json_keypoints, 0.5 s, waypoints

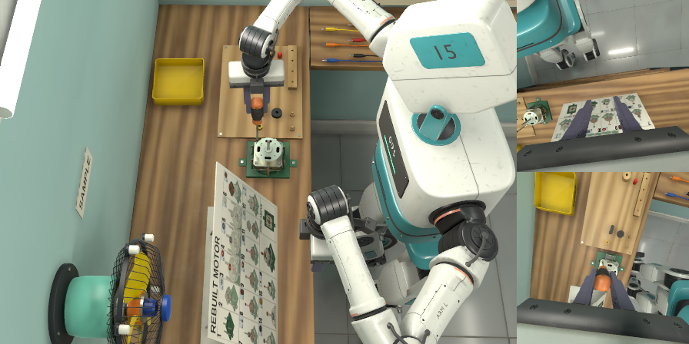R 409 -258 228, 0 0 -100, -99 10 0, 31. L 339 177 283, 0 0 -100, 16 99 0, 51. Base. Camera 526 628 1578, -6 -46 -89, -99 14 -1
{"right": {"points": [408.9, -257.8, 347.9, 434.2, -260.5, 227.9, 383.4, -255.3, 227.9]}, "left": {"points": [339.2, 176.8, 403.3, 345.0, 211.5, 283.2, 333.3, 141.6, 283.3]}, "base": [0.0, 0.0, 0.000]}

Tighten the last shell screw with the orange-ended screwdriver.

{"right": {"points": [413.5, -255.6, 349.0, 425.0, -237.7, 229.1, 402.4, -273.0, 229.0]}, "left": {"points": [338.5, 176.7, 403.1, 344.6, 211.6, 283.1, 333.3, 141.6, 283.2]}, "base": [0.1, 0.0, 0.000]}
